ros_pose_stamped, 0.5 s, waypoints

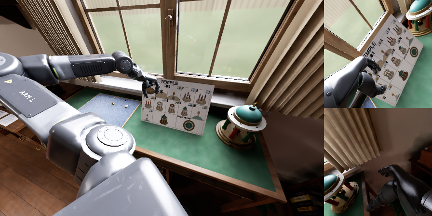R 627 -196 199, 1 80 -60, 100 -4 -4, 96, tips 15 -12 123, 21 106 124, 4 106 125, -13 107 122, -28 104 102. L 301 507 237, 0 0 -100, -100 -7 0, 44, tips 15 -17 124, 24 -76 125, 6 -76 125, -10 -41 66, -22 -39 59. Base. Head 54 41. Camera 71 69 582, 41 61 -68, 80 -59 -5
right_pose: {position: {x: 0.6271, y: -0.1964, z: 0.1991}, orientation: {x: -0.651, y: -0.613, z: -0.310, w: 0.324}}
right_gripper: {position: 0.0960}
right_thumb: {thumb_x: 0.0150, thumb_y: -0.0120, thumb_z: 0.1231}
right_index: {index_x: 0.0211, index_y: 0.1057, index_z: 0.1242}
right_middle: {middle_x: 0.0040, middle_y: 0.1062, middle_z: 0.1253}
right_ring: {ring_x: -0.0125, ring_y: 0.1067, ring_z: 0.1216}
right_little: {little_x: -0.0281, little_y: 0.1044, little_z: 0.1022}
left_pose: {position: {x: 0.3008, y: 0.5074, z: 0.2373}, orientation: {x: 0.732, y: -0.681, z: 0.003, w: 0.000}}
left_gripper: {position: 0.0439}
left_thumb: {thumb_x: 0.0146, thumb_y: -0.0170, thumb_z: 0.1242}
left_index: {index_x: 0.0235, index_y: -0.0758, index_z: 0.1252}
left_middle: {middle_x: 0.0064, middle_y: -0.0760, middle_z: 0.1249}
left_ring: {ring_x: -0.0098, ring_y: -0.0407, ring_z: 0.0662}
left_little: {little_x: -0.0217, little_y: -0.0390, little_z: 0.0594}
base: {forward: 0.0000, left: 0.0000, turn_left: 0.000}
head: {pan: 0.938, tilt: 0.714}

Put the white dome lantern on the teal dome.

right_pose: {position: {x: 0.6266, y: -0.1963, z: 0.1993}, orientation: {x: -0.651, y: -0.612, z: -0.310, w: 0.324}}
left_pose: {position: {x: 0.2109, y: 0.6702, z: 0.1557}, orientation: {x: 0.862, y: -0.507, z: 0.000, w: 0.001}}
left_thumb: {thumb_x: 0.0147, thumb_y: -0.0170, thumb_z: 0.1242}
left_middle: {middle_x: 0.0059, middle_y: -0.0765, middle_z: 0.1248}
left_ring: {ring_x: -0.0098, ring_y: -0.0407, ring_z: 0.0658}
left_little: {little_x: -0.0212, little_y: -0.0397, little_z: 0.0588}
